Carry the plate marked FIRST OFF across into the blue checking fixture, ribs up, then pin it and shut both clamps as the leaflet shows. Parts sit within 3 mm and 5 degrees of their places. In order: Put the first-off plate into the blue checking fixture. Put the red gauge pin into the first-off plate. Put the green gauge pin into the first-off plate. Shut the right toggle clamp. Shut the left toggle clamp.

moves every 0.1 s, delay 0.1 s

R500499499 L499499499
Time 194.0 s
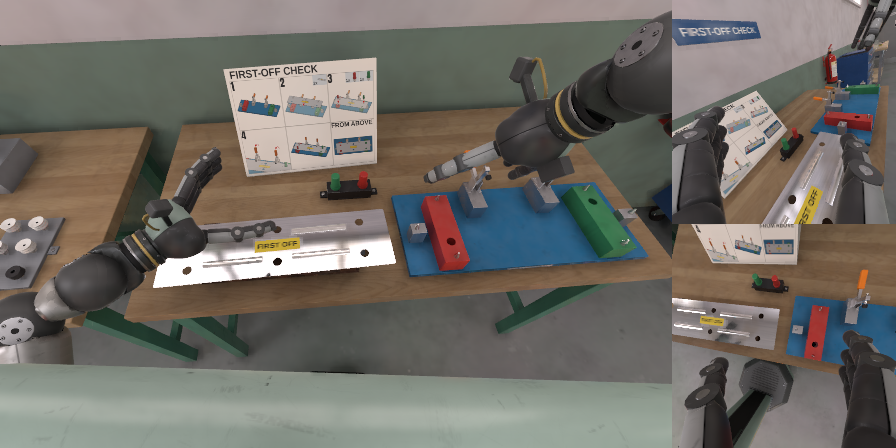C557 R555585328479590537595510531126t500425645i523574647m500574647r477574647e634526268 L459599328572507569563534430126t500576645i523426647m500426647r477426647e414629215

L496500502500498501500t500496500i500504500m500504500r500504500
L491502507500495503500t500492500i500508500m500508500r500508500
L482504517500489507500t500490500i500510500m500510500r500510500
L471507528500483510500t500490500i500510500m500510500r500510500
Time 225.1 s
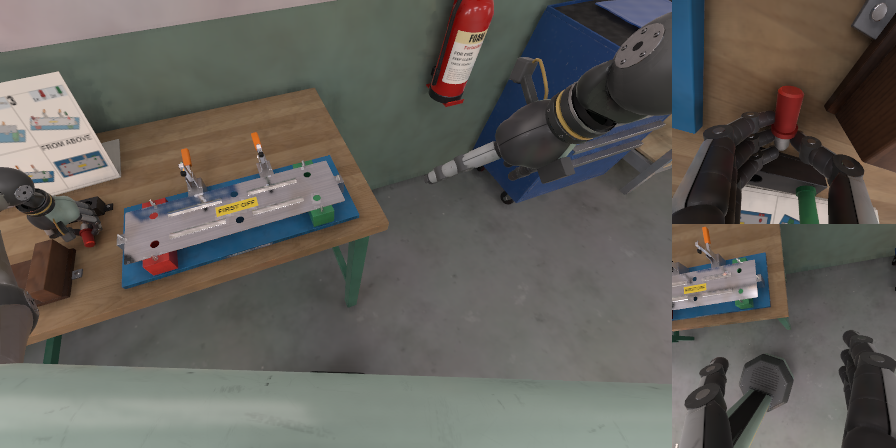C557 R555585328479590537595510531126t500425645i523574647m500574647r477574647e635526267 L331670358486597518421500439015t500515643i523483646m500483646r477488644e382601277

L511498502499496500500t500493498
L509498501499497499500i500507498m500506498
L508498501500498499500t500494498r500499500
Lt500495498i500506498m500505499
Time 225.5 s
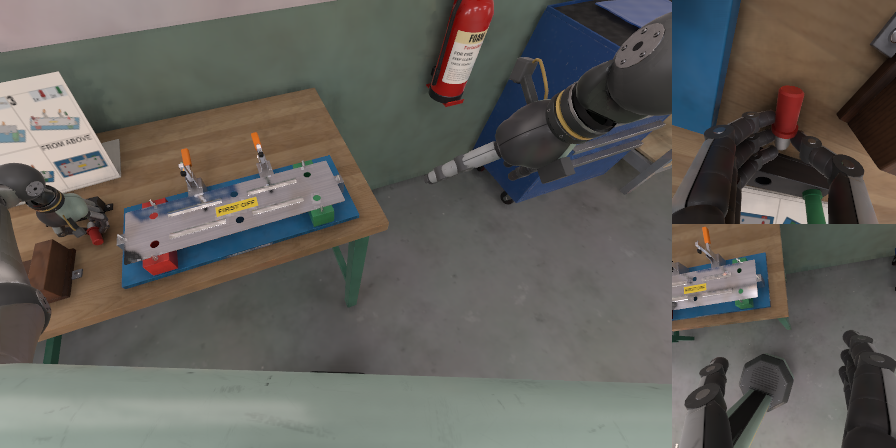C557 R555585328479590537595510531126t500425645i523574647m500574647r477574647e635526267 L335670359486598517424501435016t500516644i523483647m500483646r477487645e384603278

L503498499t500496498i500505498m500504499
Lt500496499
Lt500495499m500505499r500501500
hold
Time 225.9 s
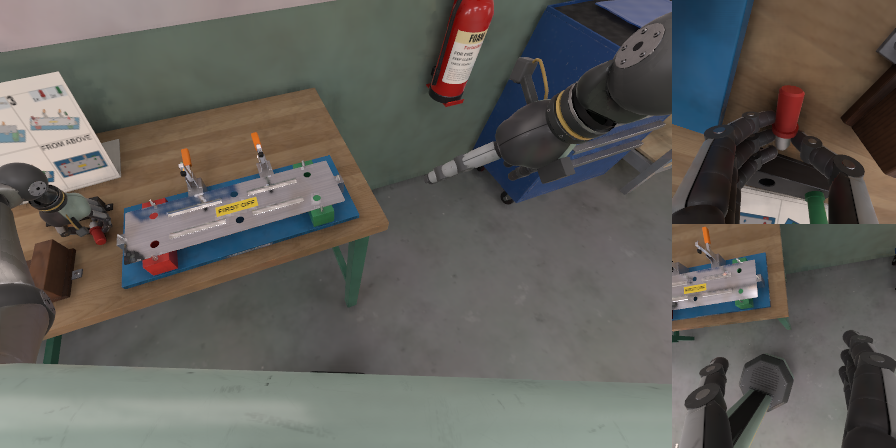C557 R555585328479590537595510531126t500425645i523574647m500574647r477574647e635526267 L336670359486598517424501435016t500517644i523483646m500483646r477486645e385603278

hold
hold
Lt500496499i500504499m500503499
Lt500499500i500501500m500501500
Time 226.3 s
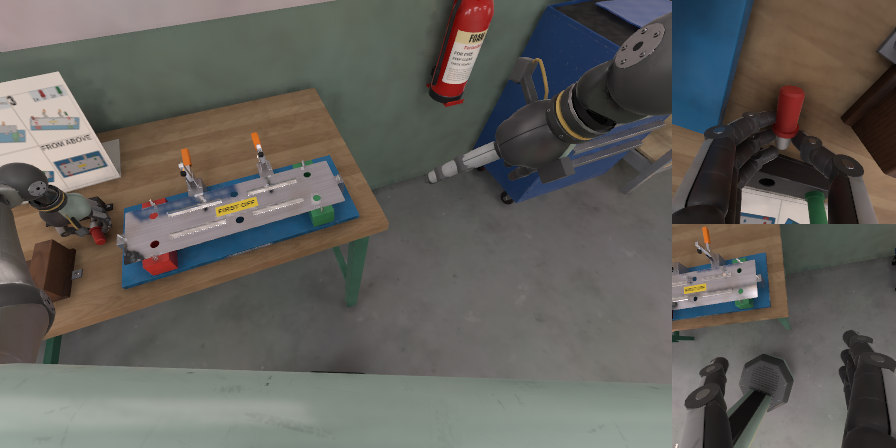C557 R555585328479590537595510531126t500425645i523574647m500574647r477574647e635526267 L336670359486598517424501435016t500517645i523483646m500483646r477487645e385603278

Lt500501500i500499500m500499500r500499500
hold
Lt500501500i500499500m500499500r500498500
Lt500501500i500499500m500499500r500498500
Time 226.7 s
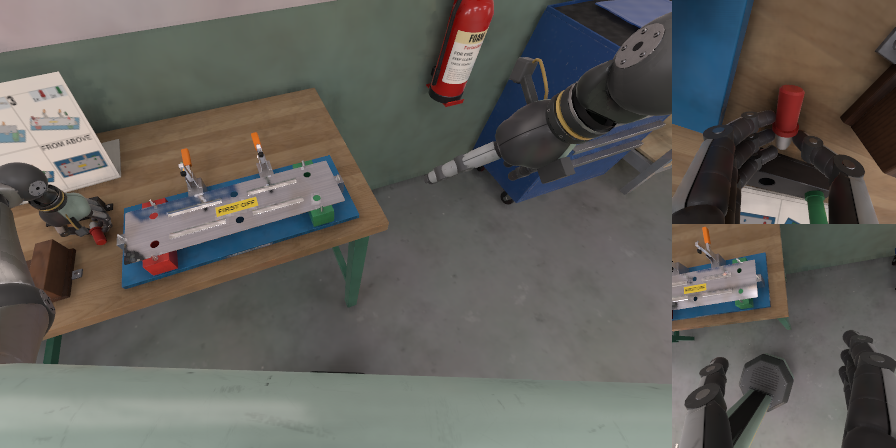C557 R555585328479590537595510531126t500425645i523574647m500574647r477574647e635526267 L336669359486598517424501435019t500519645i523482647m500482647r477486645e385603278

Lt500503500i500497500m500497500r500496500
Lt500508500i500493500m500493500r500492501
Lt500509500i500492500m500492500r500490501
Lr500491501
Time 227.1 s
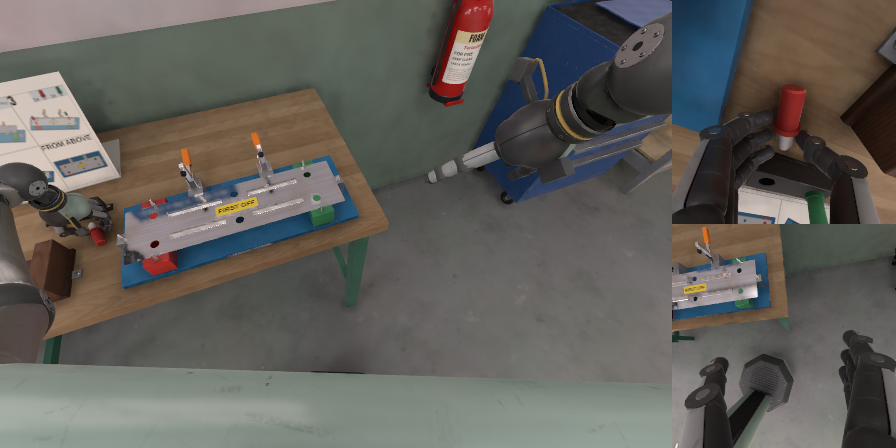C557 R555585328479590537595510531126t500425645i523574647m500574647r477574647e635526267 L336669359486598517424501435033t500526645i523475647m500475647r477478646e385603278

Li500497500
hold
hold
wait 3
L501499498499500500500
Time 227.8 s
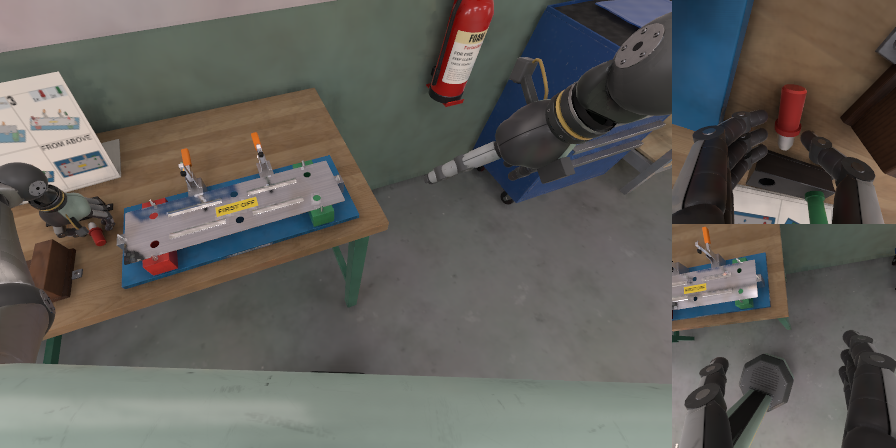C557 R555585328479590537595510531126t500425645i523574647m500574647r477574647e635526267 L336669359486598517424501435037t500528645i523473647m500473647r477474646e385603278

L503500496
L506500493498502499500
L509501489497503498500e505505500
L510500488497503497500
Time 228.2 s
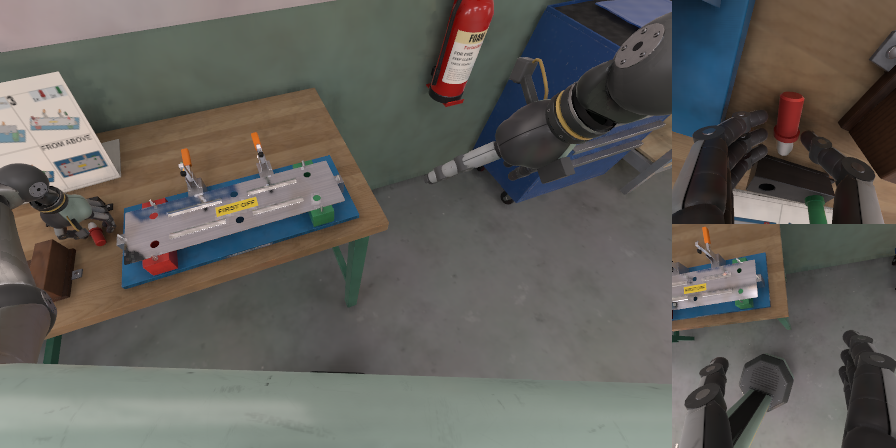C557 R555585328479590537595510531126t500425645i523574647m500574647r477574647e635526267 L338670356488598514423500436037t500528645i523473647m500473647r477474646e386604278

L510501489
L507500492498502499500
L504500494498501499500
L502499497
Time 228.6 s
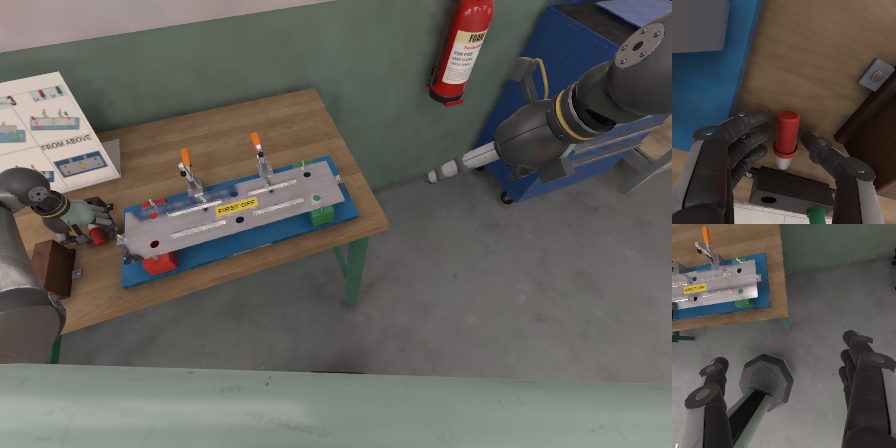C557 R555585328479590537595510531126t500425645i523574647m500574647r477574647e634526267 L341671353491599511421499438037t500528645i523473647m500473647r477474646e387606277

hold
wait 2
L501499498t500496500i500504500m500504500r500503500
L502499497t500493500i500507500m500507500r500506500
Lt500490500i500510500m500510500r500509500
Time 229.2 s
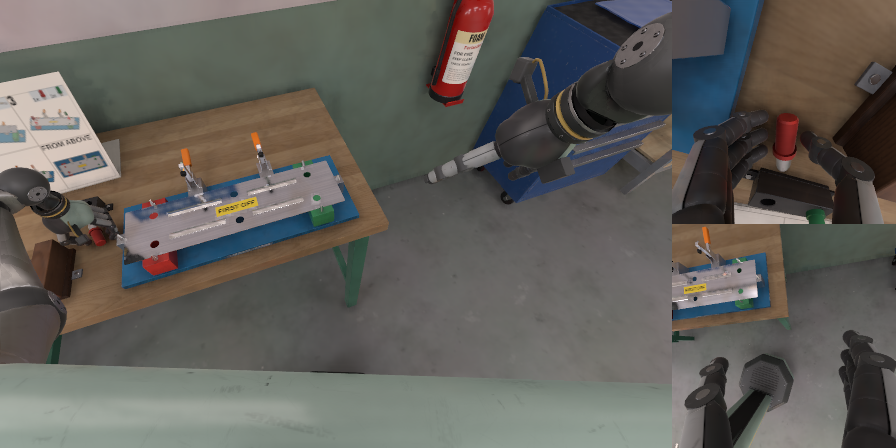C557 R555585328479590537595510531126t500425645i523574647m500574647r477574647e634526267 L341671352491599511421500438032t500526645i523476647m500476647r477476646e387606277

Lt500495500i500504500m500501500r500504500
Lt500492498i500504499m500504499r500503500
Lt500481492i500509497m500509497r500509497
Lt500472485i500515494m500516494r500515494
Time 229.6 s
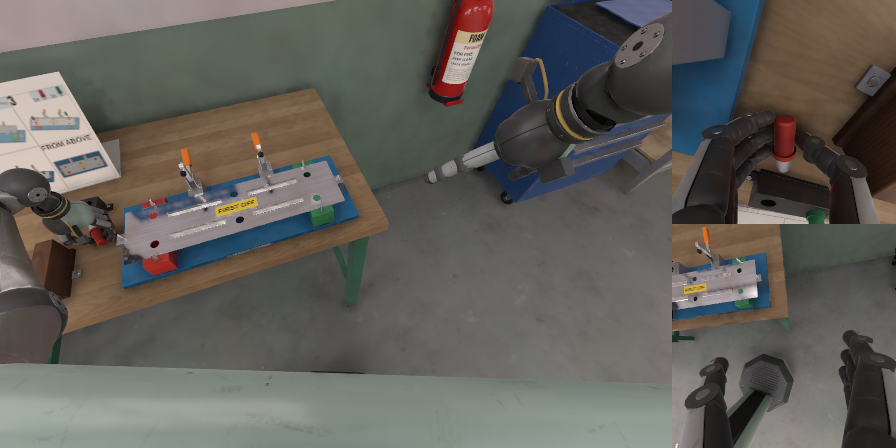C557 R555585328479590537595510531126t500425645i523574647m500574647r477574647e634526267 L341671352491599511421500438020t500519644i523481646m500482646r477480646e387606277

L500498499t500473486i500516494r500517494
L500496499t500473486i500517493m500516494r500518493
L501494499t500474487i500517494
L501489499
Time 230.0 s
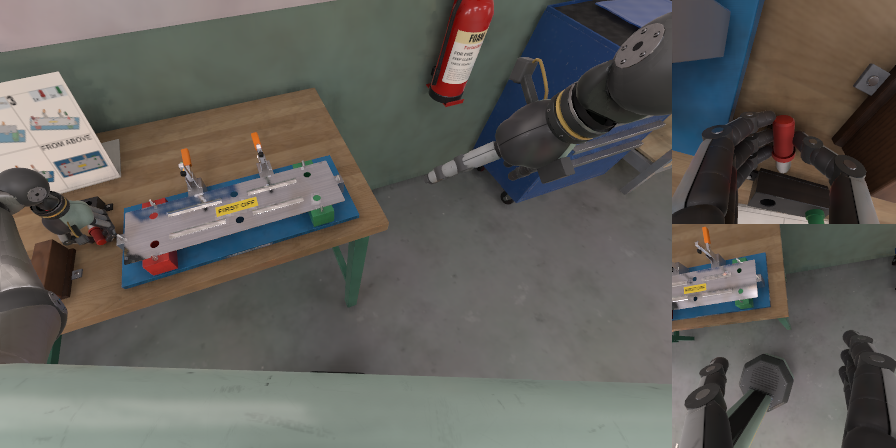C557 R555585328479590537595510531126t500425645i523574647m500574647r477574647e635526267 L341670352491599511421500438018t500518643i523482646m500482646r477481646e388606277

L501483499
L500473503502495501500e508499512
L500466509503488502500e513500515
L500465516505479504500
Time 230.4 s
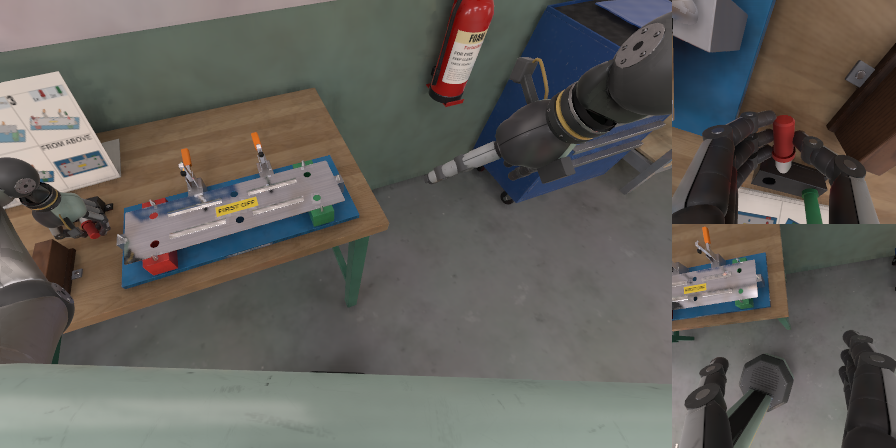C557 R555585328479590537595510531126t500425645i523574647m500574647r477574647e635526267 L341660354488599513427500432017t500518643i523482646m500482646r477481646e391606282

L501466522507471505500
L505467521510467504500
L509467518513467503500
L513470512515469502500
